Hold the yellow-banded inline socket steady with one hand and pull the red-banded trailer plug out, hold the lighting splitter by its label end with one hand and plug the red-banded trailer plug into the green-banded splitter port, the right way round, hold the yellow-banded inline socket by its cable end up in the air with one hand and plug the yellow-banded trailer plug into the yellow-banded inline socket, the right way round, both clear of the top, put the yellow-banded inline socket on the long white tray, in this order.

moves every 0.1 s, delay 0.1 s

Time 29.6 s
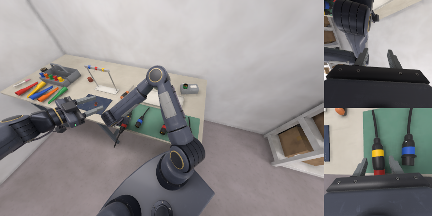C552 R437665355500585553596516476058e499575351 L431592331562531572435469569052e412537222

R500518511
R500524514 L501499499501500500500
R500525515
R501519511 L501499499
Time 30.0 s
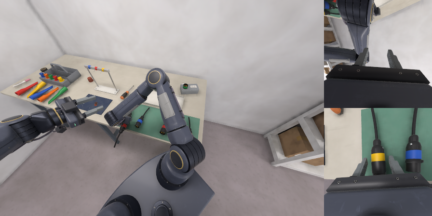C552 R437674361500585553596515476058e498581353 L431592331562531572435468569052e412536221

R501512508501500501500 L501499500501500500500
hold
hold
hold
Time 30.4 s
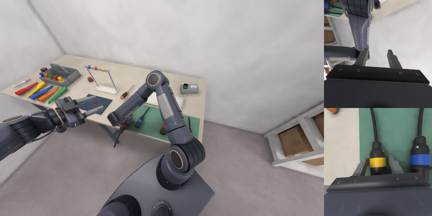C552 R437677363499584554596516476058e498583354 L431592331562530573435468569052e412537221

R501500499500500500460
R501500500500500500460
R500499500500500500460
hold
R500499499500500500460
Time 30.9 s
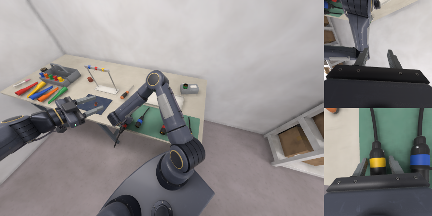C552 R437677363499584553596516476045e498583354 L431592331562530573435468569052e412537222

R501500499500500500460
hold
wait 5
R500489499499500501500 L497498502502499499500
R500478498496500503500 L493498505504497498500
